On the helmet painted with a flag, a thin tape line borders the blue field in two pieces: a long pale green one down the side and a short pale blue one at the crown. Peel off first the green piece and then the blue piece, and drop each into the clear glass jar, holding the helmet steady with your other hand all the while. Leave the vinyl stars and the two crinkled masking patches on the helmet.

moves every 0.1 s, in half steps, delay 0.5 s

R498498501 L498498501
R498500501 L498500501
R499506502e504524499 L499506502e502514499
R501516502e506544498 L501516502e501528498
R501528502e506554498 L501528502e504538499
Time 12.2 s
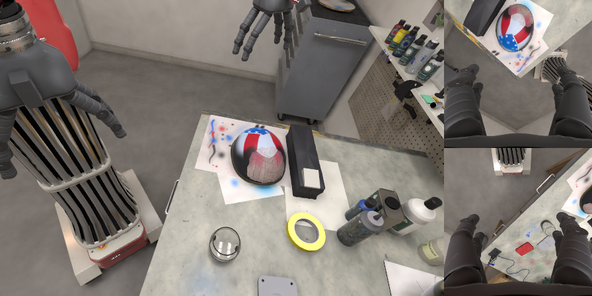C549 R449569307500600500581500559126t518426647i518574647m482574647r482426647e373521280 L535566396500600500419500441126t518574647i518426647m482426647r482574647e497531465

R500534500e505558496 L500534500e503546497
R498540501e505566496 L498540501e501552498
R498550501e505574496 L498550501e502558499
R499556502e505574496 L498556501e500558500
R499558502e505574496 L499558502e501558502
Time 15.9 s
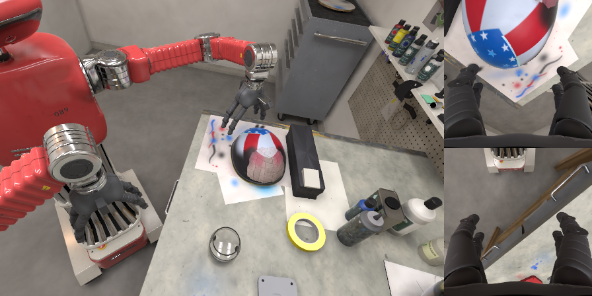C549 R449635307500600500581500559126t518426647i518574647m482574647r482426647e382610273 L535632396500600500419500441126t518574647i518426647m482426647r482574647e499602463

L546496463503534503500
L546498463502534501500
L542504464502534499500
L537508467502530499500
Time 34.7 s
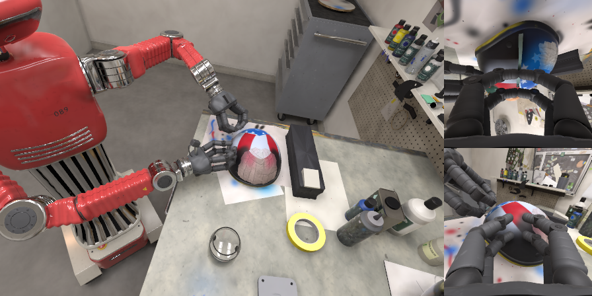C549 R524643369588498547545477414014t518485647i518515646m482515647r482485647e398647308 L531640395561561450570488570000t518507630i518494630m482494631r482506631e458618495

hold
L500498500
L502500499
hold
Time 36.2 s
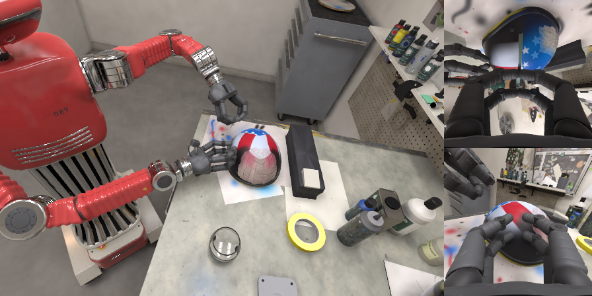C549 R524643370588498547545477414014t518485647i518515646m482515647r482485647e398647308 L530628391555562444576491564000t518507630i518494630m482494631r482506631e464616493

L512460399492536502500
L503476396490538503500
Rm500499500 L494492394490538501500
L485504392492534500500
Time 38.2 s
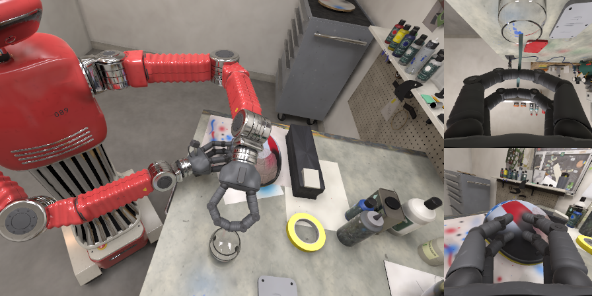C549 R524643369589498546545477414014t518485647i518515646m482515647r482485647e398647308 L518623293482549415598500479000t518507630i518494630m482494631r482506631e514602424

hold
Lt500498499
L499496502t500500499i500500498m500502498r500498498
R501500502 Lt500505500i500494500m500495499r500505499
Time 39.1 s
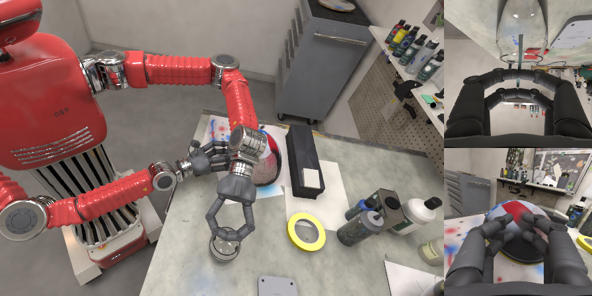C549 R524643369588498547545477414014t518485647i518515646m482516647r482485647e398647308 L518631293482549415598500480000t518508629i518494630m482494630r482506631e514604424

hold
hold
hold
hold
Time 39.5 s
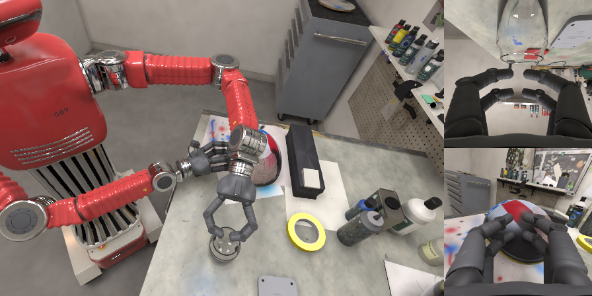C549 R524644369589498547545477414014t518485647i518515646m482515647r482485647e397647308 L518631293482549415598500480016t518516631i518485631m482485630r482515631e514604424

L499496502
hold
hold
hold
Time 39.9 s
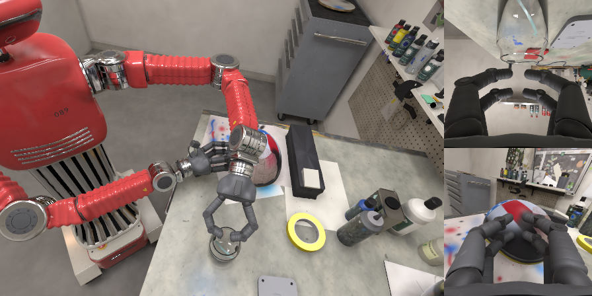C549 R524644369589498546545477414014t518485647i518515646m482515646r482485647e398647308 L518630293482549415598500480016t518516630i518484631m482484631r482516631e514604424

L503474510502496501500
L505452519505490503500
Rm500500501 L510448537510480506500
L514464550515474510500
L516476560520468511500
L516486560520468511500
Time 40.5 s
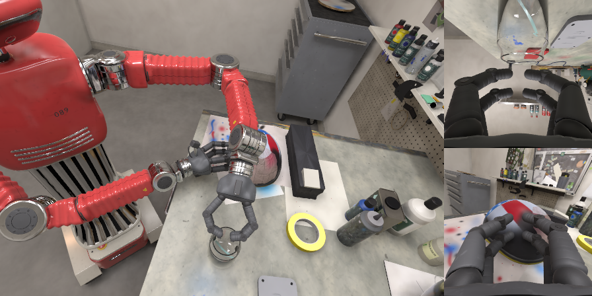C549 R524644369589498547545477414014t518485647i518515646m482515646r482485647e398647308 L518627294484550415598501482016t518516630i518484631m482484631r482516631e514603425

L518490559520468511500
R501500502 L518492559520468511500
Rm500501500 L516490560520468511500
L517490562520468511500e490484523
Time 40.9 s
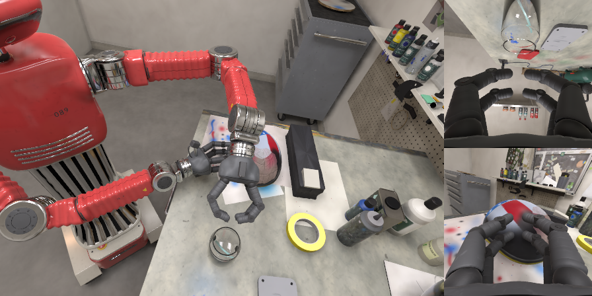C549 R524644369589498547545477414014t518485647i518515646m482515647r482485647e398647308 L521621303494557418600507498016t518516630i518484631m482484631r482516631e512598432

L518490559519468509500e493488519
L519490561520466511500e494494516
L518494568520468511500e493498519
L519492578520468511500
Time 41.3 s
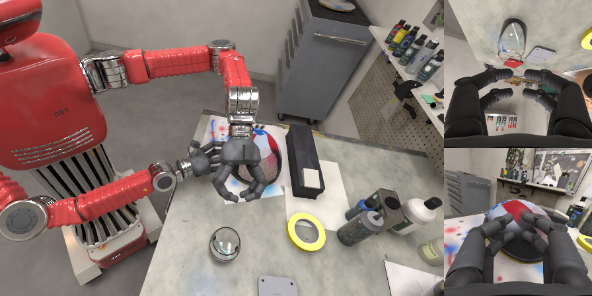C549 R524644370588498547545477414014t518485647i518515646m482515647r482485647e398647308 L526620317509569429595514526016t518516630i518484631m482484631r482516631e510596438

L519496592520470511500
L521500600517472510500
L521504608517474508500
L520506611515476508500
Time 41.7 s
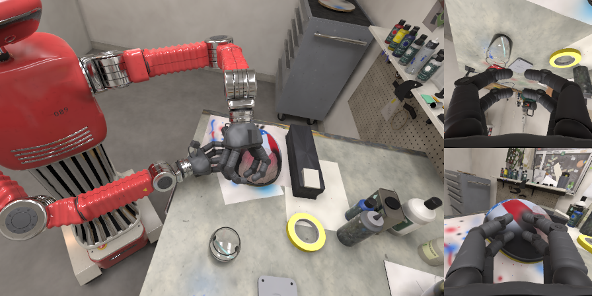C549 R524644370588498547545477414014t518485647i518515646m482515647r482485647e398647308 L531619331519580443585516550016t518516630i518484631m482484631r482516631e509594443

L517510609512480507500
Rm500501500 L518514611512482507500
L519518607512482505500
L520524596510484506500
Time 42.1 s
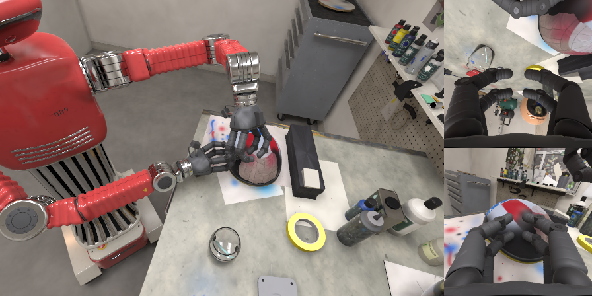C549 R524644370588498547545477414014t518485647i518515646m482515647r482485647e398647308 L535620350524586456573514566016t518516630i518484631m482484631r482516631e505597451

L519532576510488506500
L518538557507490504500
L517538531504494501500
L511532511502496501500
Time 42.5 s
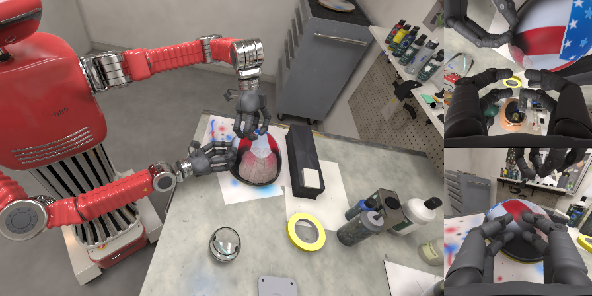C549 R524644370588498547545477414014t518485647i518515646m482515646r482485647e398647308 L540623373525591466563511577016t518516630i518484631m482484631r482516631e499604463

L507518502
hold
hold
L498496501
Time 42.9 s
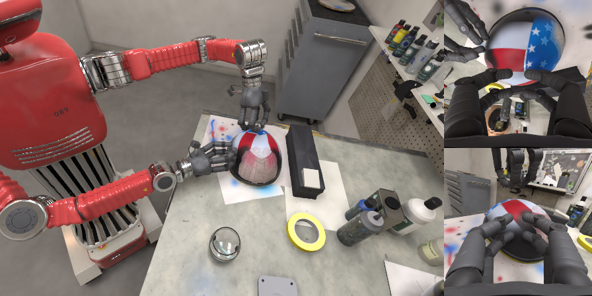C549 R524644370588498547545477414014t518485647i518515646m482515646r482485647e398647308 L544631385525593472557509582016t518516630i518484631m482484631r482516631e495608469

hold
Rm500500501
R498500501 L502502499
L508512498
R501500502 L510518497
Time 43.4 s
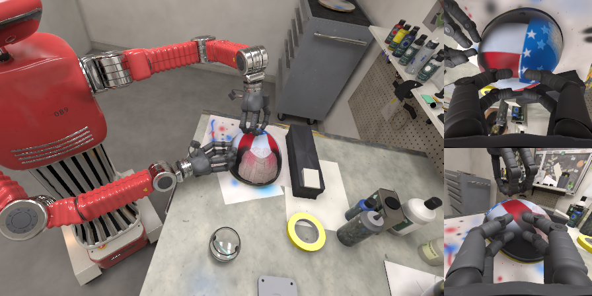C549 R524644370588498547545477414014t518485647i518515646m482515646r482485647e398647308 L545633386525593473556509582016t518516630i518484631m482484631r482516631e495608469

R501502502 L506514498
L501508498
hold
Rm500500499
Lt500500501
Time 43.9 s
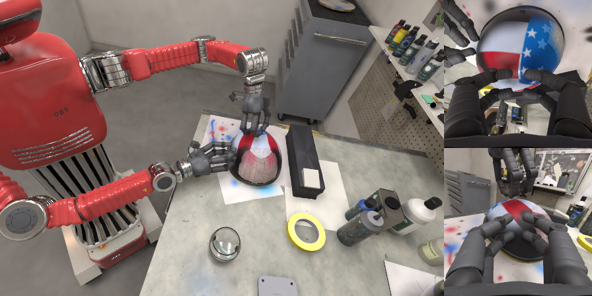C549 R524644369588498547545477414014t518485647i518515646m482515647r482485647e397647308 L546636385525593473556509583016t518516630i518484631m482484631r482516631e495608469

Rm500499499
Lt500496501i500504500m500504500r500496500
L500500500t500495501i500505500m500505500r500495500
Li500505500m500505500r500495500
Lt500497501i500505500m500505500r500495500
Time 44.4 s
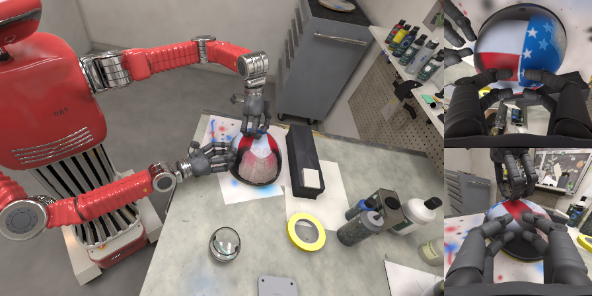C549 R524645370588498547545477414014t518485647i518515646m482515646r482485647e397648308 L547637385525593473556509582016t518516630i518484631m482484631r482516631e495608469

Rm500499501 Lt500497501i500505500m500505500r500495500
Li500505500m500505500r500495500
Lt500497500i500505500m500505500r500495500
Lt500497500
Lt500499500i500501500
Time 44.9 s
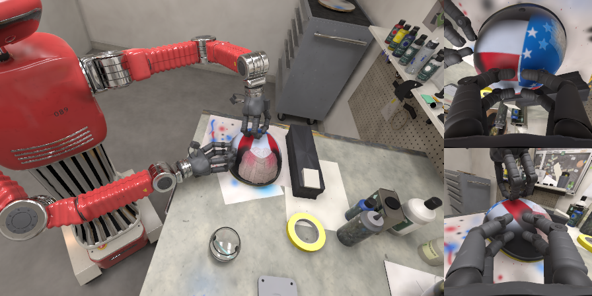C549 R524645370588498547545477414014t518485647i518515646m482515646r482485647e397648308 L547637385525593473556509582006t518511630i518489630m482489631r482511631e495608469

Lt500499499i500503498m500504497r500496497
hold
L500502500t500498499i500504498m500505497r500495497
hold
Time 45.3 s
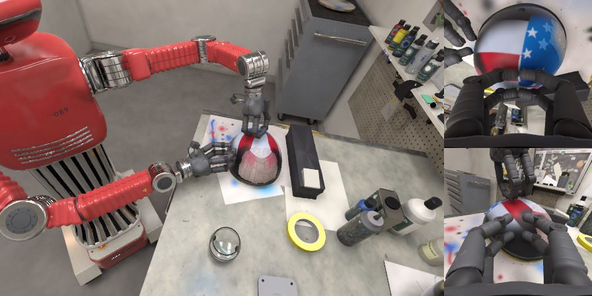C549 R524645369589498546545477414014t518485647i518515646m482515647r482485647e397648308 L547637385525593473556509582000t518508630i518494631m482494631r482506631e495608469

hold
L501500502
L499496502
Rm500501500 L497492503
L497488505
L495482505
R500500500 L495480505
L493476506
L492472508
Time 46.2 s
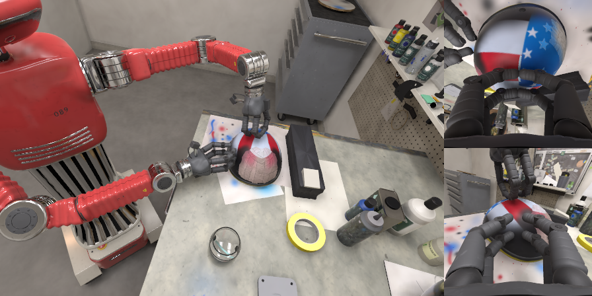C549 R524645369589498547545477414014t518485647i518515646m482514647r482485647e397648308 L547637385525593473556509582000t518508630i518494631m482494631r482506631e495608469

L494476508
L497486505
hold
hold
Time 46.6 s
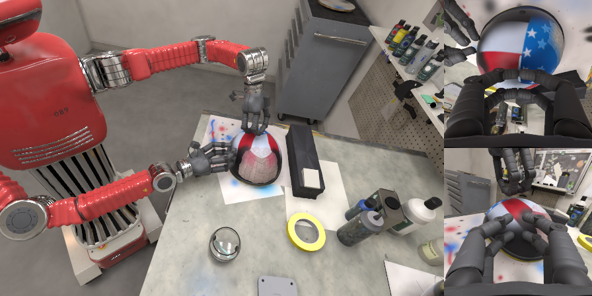C549 R524645370588498547545477414014t518485647i518515646m482515647r482485647e397648308 L546633386525593473556509582000t518508631i518494631m482494631r482506631e495607469

hold
Rm500501500 L494478493498504499500
R501500502 L488458480495510497500
L482456457493520496500
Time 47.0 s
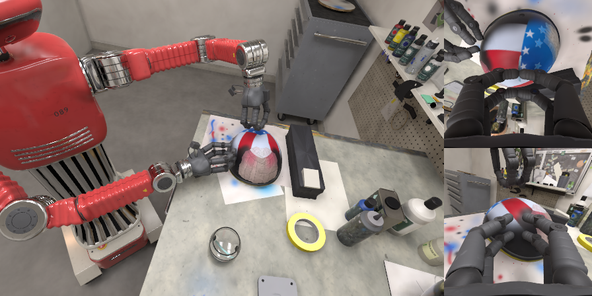C549 R524645369588498547545477414014t518485647i518515646m482515646r482485647e397648308 L545630387525593473556509582000t518508631i518494631m482494631r482506631e495607469

L481470437488526495500
L480484425486530494500
L478492419485532492500
L478498419485534492500
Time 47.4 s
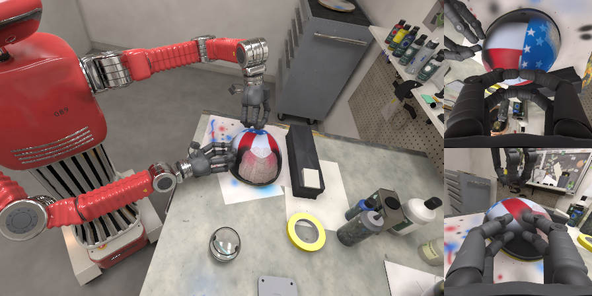C549 R524645369588498547545477414014t518485647i518515646m482515646r482485647e397648308 L544626385525592471559510580000t518508631i518494631m482494631r482506631e496606468

L479498416483534492500
Rm500500501 L480498418484532494500
L480496418483534492500
L480498418483534492500
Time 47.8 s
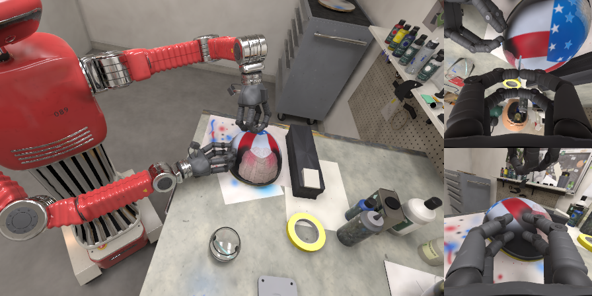C549 R524645369588498547545477414014t518485647i518515646m482515646r482485647e397648308 L538622367521588456577513563000t518508631i518494631m482494631r482506631e499604464

L480498418483534492500
Rm500501501 L479496416483534492500
Re502498501 L480496418484532494500e520484459
L479496416484532494500e519482455
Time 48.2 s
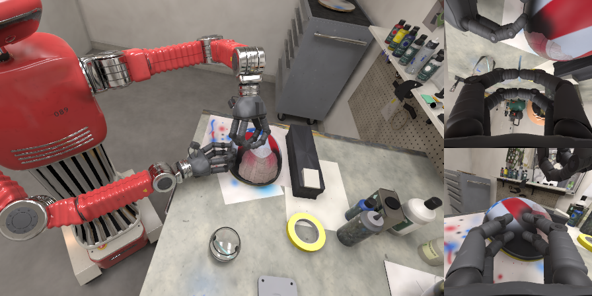C549 R524645369589498546545477414014t518485647i518515646m482515646r482485647e397648308 L533622349513581443590515541000t518508631i518494631m482494631r482506631e503602458

L480496418483532492500
L480498418485532492500
L480498418485534492500
L479498416483534492500
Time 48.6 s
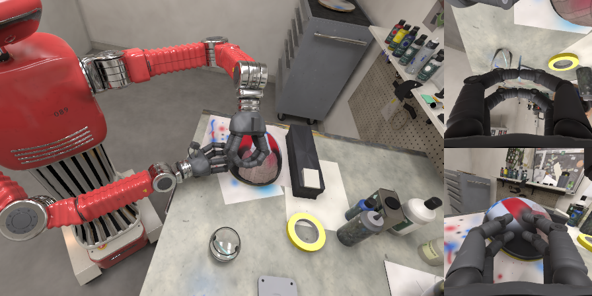C549 R524645369589498546545477414014t518485647i518515646m482515647r482485647e397648308 L529621334502575434597514519000t518508631i518494631m482494631r482506631e507599449

L480500418483532492500
L482506420483532492500
L484516426486530494500
L486532442490522494500
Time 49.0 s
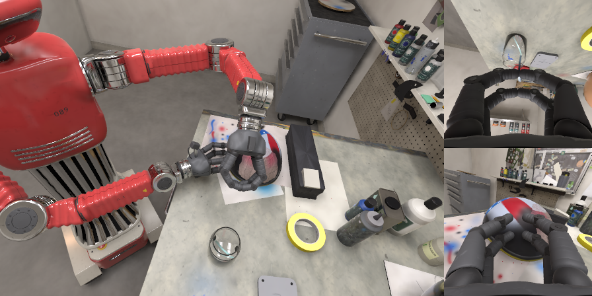C549 R524645369589498546545477414014t518485647i518515646m482515647r482485647e397648308 L524621316489567427599510494000t518508631i518494631m482494631r482506631e511597437

Rm500502500 L489540459493514496500
R501500504 L495538483495508497500
L498532494
L499516498498500501500
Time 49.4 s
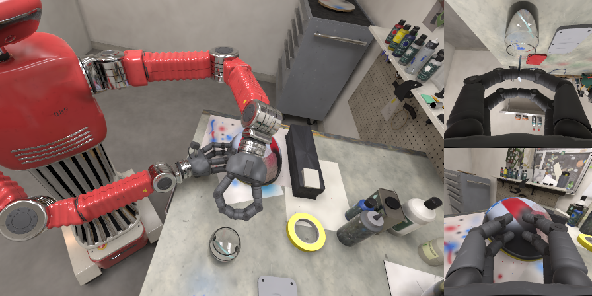C549 R524645369589498546545477414014t518485647i518515646m482515647r482485647e397648308 L519623299475560424595503470000t518508631i518494631m482494631r482506631e514598422

Rm500501501 L498504501
hold
hold
Lt500498499i500503499m500503498r500497498
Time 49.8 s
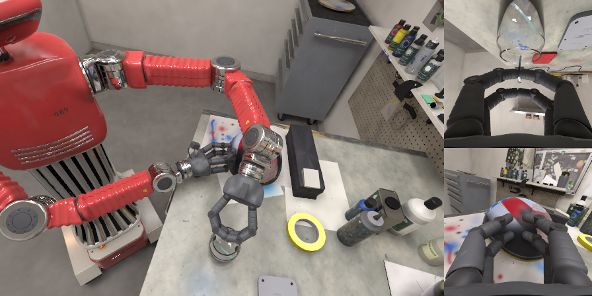C549 R524645369589498547545477414014t518485647i518515646m482515646r482485647e397648308 L518631293470558424593500463000t518508631i518494631m482494631r482506631e514602417

Rm500501501 Lt500499500i500501500m500501500r500499500
Lt500501500i500499500m500499500r500501500
Lt500503500i500496500m500496500r500504500
Lt500506500i500493499m500493499r500506499
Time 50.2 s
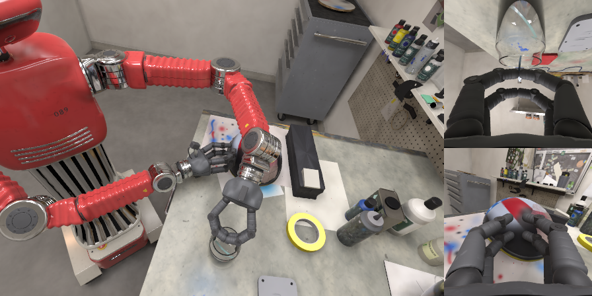C549 R524645369589498547545477414014t518485647i518515646m482515646r482485647e397648308 L518632293470558424593500463000t518508631i518494631m482494631r482506631e514603417

Lt500508500i500491500m500492499r500508499
Lt500505500
Lt500502500i500496500
hold
